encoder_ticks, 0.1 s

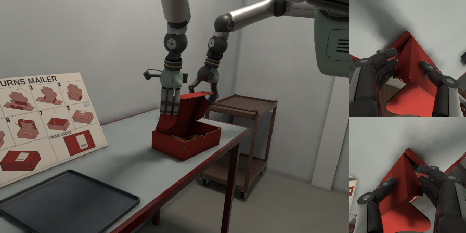R joints 100 21 -115 97 -59 -1 -60, 566 -62 171, 17 11 -98, -69 -70 -20, 43, tips 0 -31 145, 23 29 147, 0 29 147, -23 30 147. L joints 104 33 -121 103 -55 0 -66, 563 142 174, 17 -13 -98, 69 -69 21, 44, tips 0 32 145, 23 -29 147, 0 -29 147, -23 -30 147. Torso joints 817. Base. Camera -49 841 407, 61 -74 -28, -76 -65 6
3188,2292,735,3151,1382,2037,1365,43,0,-31,145,23,29,147,0,29,147,-23,30,147,3231,2421,676,3218,1425,2045,1294,44,0,32,145,23,-29,147,0,-29,147,-23,-30,147,817,0,0,2048

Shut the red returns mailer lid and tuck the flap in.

3159,2313,707,3259,1428,1853,1414,43,0,-31,145,23,30,147,0,30,147,-23,29,147,3207,2450,637,3327,1491,1859,1324,43,0,32,145,23,-30,147,0,-30,147,-23,-29,146,817,0,0,2048
